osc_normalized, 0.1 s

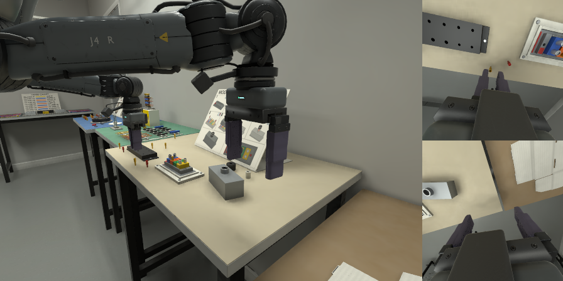R 268 -368 154, 0 0 -100, -14 -99 0, 94. L 237 155 76, 0 0 -100, 0 -100 0, 20. Base. Camera 2 -600 280, 59 77 -25, 79 -61 -2

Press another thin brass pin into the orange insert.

[0.000, 0.000, 0.000, 0.000, 0.000, 0.000, -1.00, 0.000, 0.008, -0.032, 0.000, 0.000, 0.000, 0.57, 0.000, 0.000, 0.000]
